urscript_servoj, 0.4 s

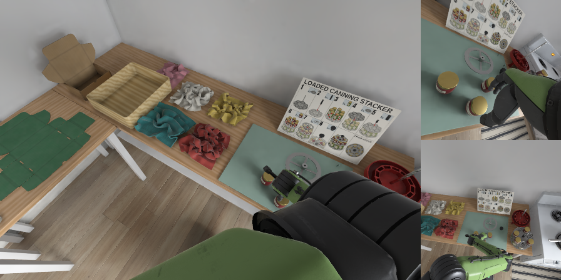R joints -33 34 109 -85 103, 196 -407 120, -12 11 -99, 2 -99 -11, 60, tips 15 9 124, 24 85 126, 6 85 126, -10 40 66. Torso joints 942. Base. Head -25 57. Camera 113 -30 883, 49 -23 -84, -42 -91 0
servoj([-0.5820, 0.5957, 1.9044, -1.4909, 1.7938])
rq_move(95)
set_thumb([0.015, 0.009, 0.124])
set_index([0.024, 0.085, 0.126])
set_middle([0.006, 0.085, 0.126])
set_ring([-0.010, 0.040, 0.066])
set_torso([0.942])
set_base([0.000, 0.000, 0.0000])
set_head([-0.4365, 0.9964])

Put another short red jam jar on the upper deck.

servoj([-0.4899, 0.5218, 1.7536, -1.5170, 1.9087])
set_middle([0.006, 0.084, 0.126])
set_base([0.000, 0.000, 0.0003])
